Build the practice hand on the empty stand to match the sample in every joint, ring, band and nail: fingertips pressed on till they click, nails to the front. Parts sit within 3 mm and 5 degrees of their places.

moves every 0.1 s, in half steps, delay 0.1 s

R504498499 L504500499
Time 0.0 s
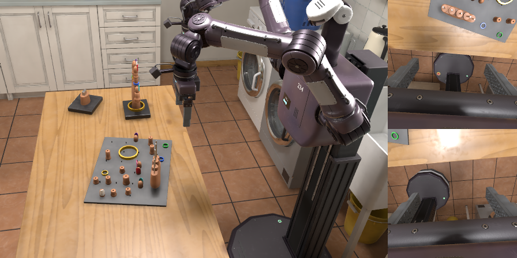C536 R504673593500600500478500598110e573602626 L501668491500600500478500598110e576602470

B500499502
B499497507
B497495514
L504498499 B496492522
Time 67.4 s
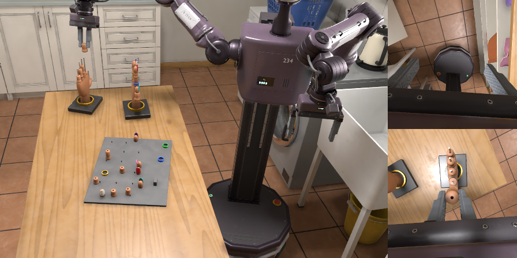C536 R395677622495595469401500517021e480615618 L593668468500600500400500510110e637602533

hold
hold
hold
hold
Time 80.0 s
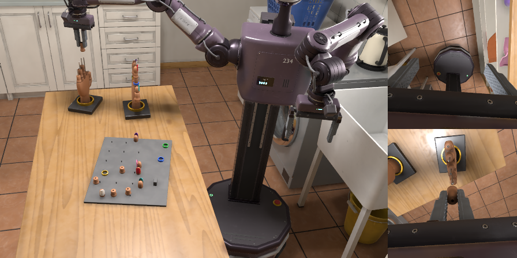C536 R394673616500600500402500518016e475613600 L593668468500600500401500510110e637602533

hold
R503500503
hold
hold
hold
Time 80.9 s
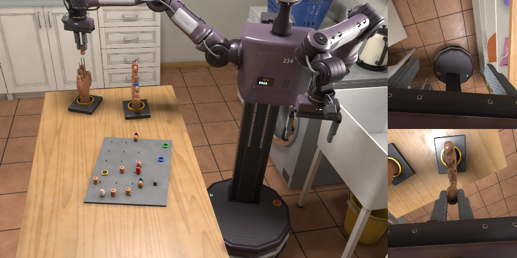C536 R393677615500600500402500518016e475614601 L593668468500600500401500510110e637602533

R503512501
R503508501
R503506501
R505506502
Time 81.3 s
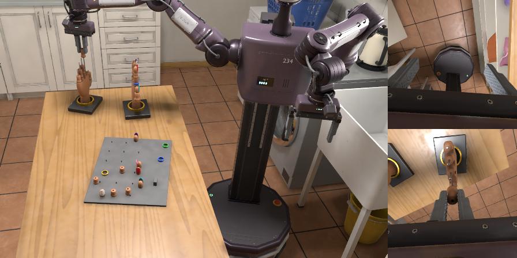C536 R393680615500600500402500518016e475614603 L593668468500600500401500510110e637602533

R503504503
hold
hold
hold
R504514500
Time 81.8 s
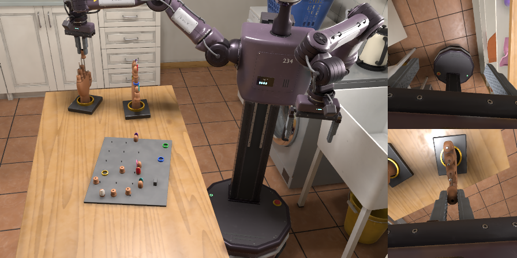C536 R393681615500600500402500518016e475615603 L593668468500600500401500510110e637602533

R504534500
R503548503
R503554503
R503550501
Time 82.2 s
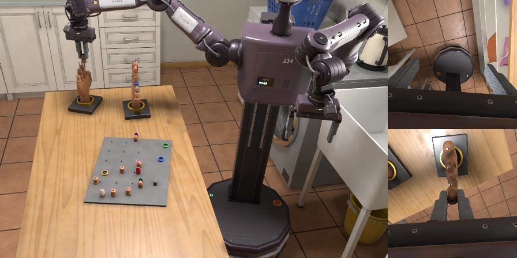C536 R394688615500600500402500518016e474616607 L593668468500600500401500510110e637602533

R503540501
R503524501
R505512502
R505504502
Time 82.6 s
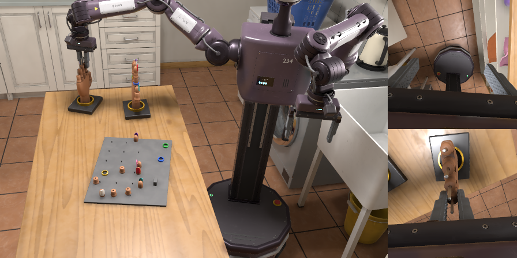C536 R393697615500600500402500518016e473620611 L593668468500600500401500510110e637602533

hold
hold
R503500501500500500512
hold
hold
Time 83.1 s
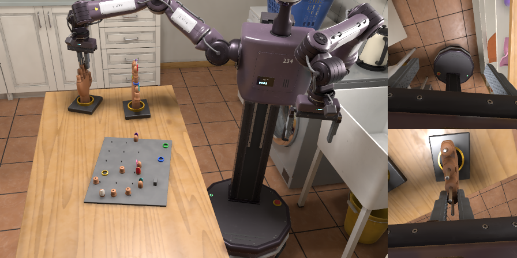C536 R394698615500600500402500518016e473620611 L593668468500600500401500510110e637602533

hold
R501494504
R503472503
R503448501
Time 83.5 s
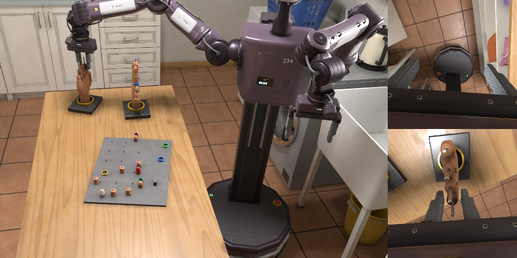C536 R393698615500600500402500518028e473620611 L593668468500600500401500510110e637602533

R504422499
R506404493
R515408471
R524426444
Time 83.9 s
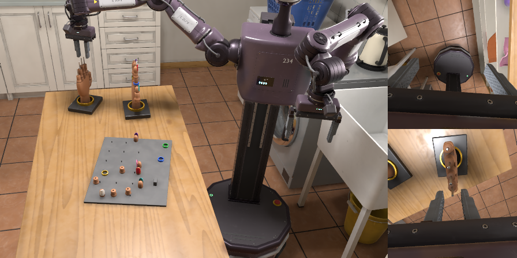C536 R394682615500600500402499518028e475615604 L593668468500600500401500510110e637602533

R535462423
R543496411e529468497
R549516409
R552524412
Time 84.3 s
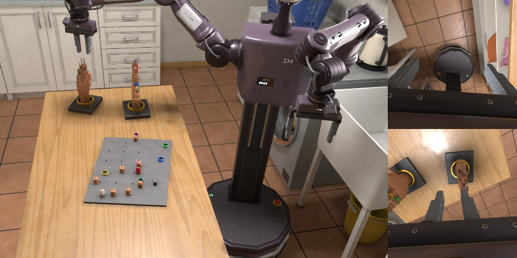C536 R400673598500600501402499518028e481607599 L593668468500600500401500510110e637602533

R555530415
R560532417497500499504
R566532419
R569534422
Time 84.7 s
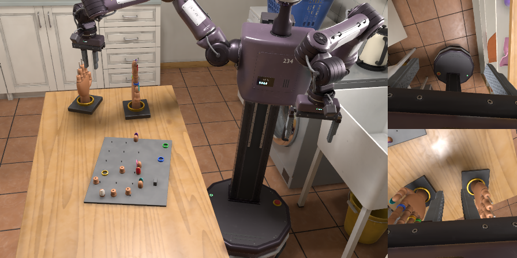C536 R412680578500600500402500518028e484605607 L593668468500600500401500510110e637602533

R571534428500500500500
R575536433e492512512
R579538438e490514508
R580540441
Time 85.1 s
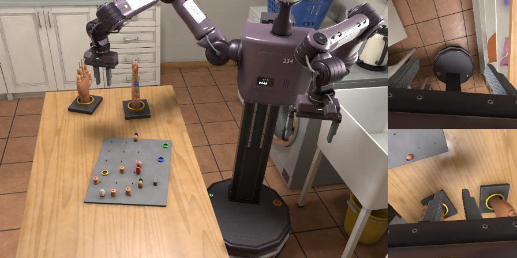C536 R427688561499600500402499518032e484607612 L593668468500600500401500510110e637602533

R582542445
R584544451
R588546456
R590548461
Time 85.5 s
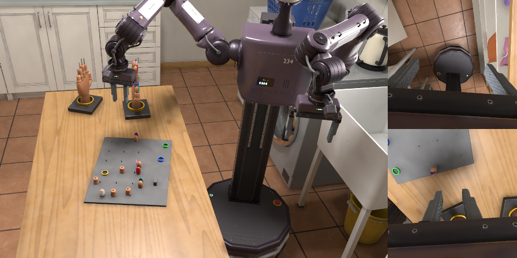C536 R445698549499600500402499518032e480612614 L593668468500600500401500510110e636602533

R591548470
R593550475e476524481
R593552480
R591552485
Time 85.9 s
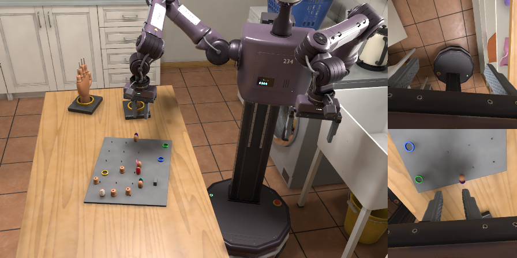C536 R464709541499600500402499518032e475618612 L593668468500600500401500510110e636602533

R583554492
R572556498500498500500
R550548502
R527534503
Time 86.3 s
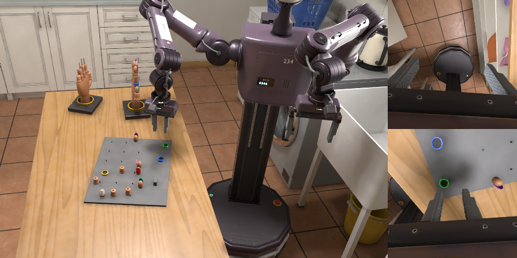C536 R482722538499600500402499518032e469625606 L593668468500600500401500510110e636602533

R511518502
hold
hold
hold
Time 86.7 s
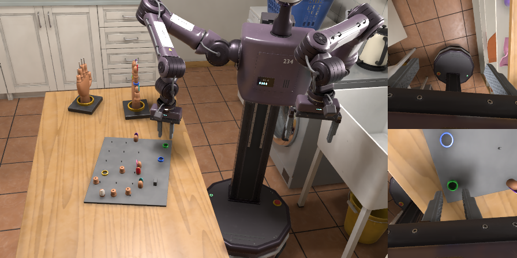C536 R486727538500600500402500517032e467628604 L593668468500600500401500510110e636602533

hold
hold
R501496502
hold
R501498502
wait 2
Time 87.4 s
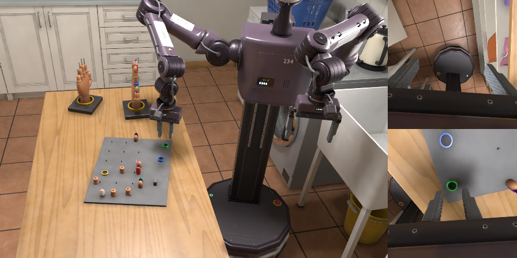C536 R485727538500600500402500517032e467628604 L593668468500600500401500510110e636602533

R504520505
R504540505
R501548504
R501544502
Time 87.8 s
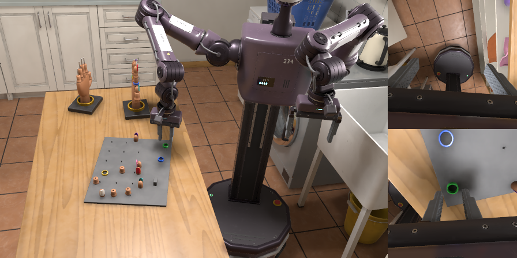C536 R486733538500600500402500517032e465630602 L593668468500600500401500510110e636602533

R501530504
R503514503
R503504503
hold
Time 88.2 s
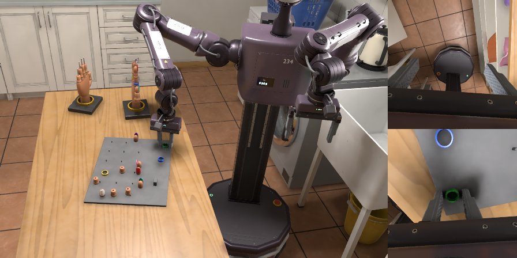C536 R486739538500600500402500517032e464634600 L593668468500600500401500510110e636602533

hold
R501498502500500500468
hold
hold
hold
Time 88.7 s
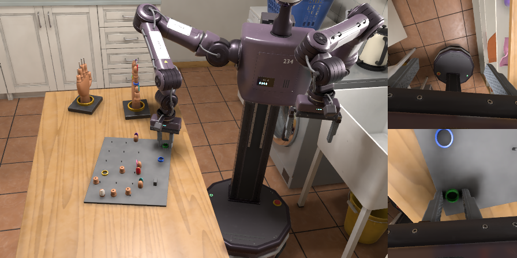C536 R485739538500600500402500517030e464634600 L593668468500600500401500510110e636602533

hold
hold
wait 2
R498476505
R489452511
